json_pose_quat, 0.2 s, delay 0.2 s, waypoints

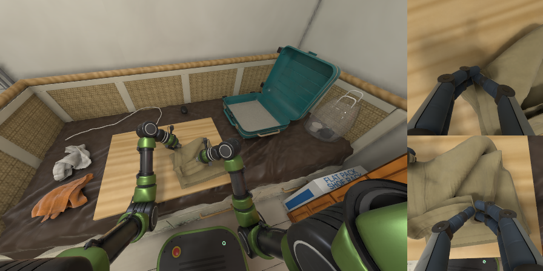R 500 -69 96, 46 7 -89, 14 -99 0, 0, tips 0 -9 147, 12 8 148, -12 6 148. L 613 89 78, 33 -10 -94, -31 -95 0, 0, tips 0 2 145, 12 0 145, -12 -4 148. Base. Head -8 48. Camera 111 -11 720, 66 -9 -75, -14 -99 0
{"right": {"position": [0.500, -0.069, 0.096], "rotation": [0.019, -0.969, -0.068, -0.238], "gripper": 0.000, "thumb": [0.000, -0.009, 0.147], "index": [0.012, 0.008, 0.148], "middle": [-0.012, 0.006, 0.148]}, "left": {"position": [0.613, 0.089, 0.078], "rotation": [0.026, 0.972, -0.152, 0.175], "gripper": 0.000, "thumb": [0.000, 0.002, 0.145], "index": [0.012, 0.000, 0.145], "middle": [-0.012, -0.004, 0.148]}, "base": [0.000, 0.000, 0.000], "head": [-0.138, 0.838]}

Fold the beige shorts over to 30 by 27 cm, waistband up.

{"right": {"position": [0.461, -0.093, 0.100], "rotation": [0.053, -0.922, -0.082, -0.374], "thumb": [0.000, 0.024, 0.126], "index": [0.012, -0.018, 0.133], "middle": [-0.012, -0.018, 0.134]}, "left": {"position": [0.592, 0.074, 0.139], "rotation": [0.043, 0.955, -0.163, 0.244], "thumb": [0.000, -0.025, 0.126], "index": [0.012, 0.020, 0.133], "middle": [-0.012, 0.022, 0.132]}, "head": [-0.137, 0.839]}
